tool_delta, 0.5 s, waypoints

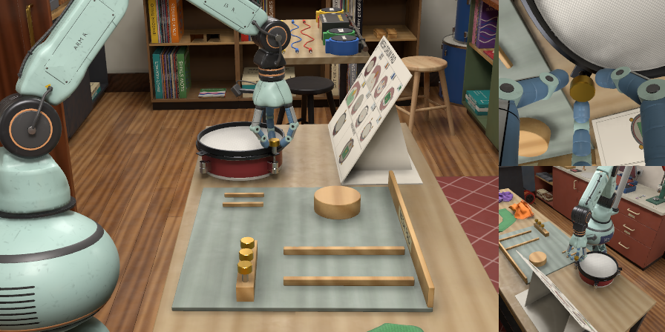R 41 584 1584, 1 100 0, 80 -1 61, 31, tips 0 -23 146, 21 12 147, -21 12 147. Base. Camera 1538, -1 38 93, 100 3 0

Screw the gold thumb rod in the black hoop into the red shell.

R499499502500500506490t500504501i496497500m505497500 B500500500
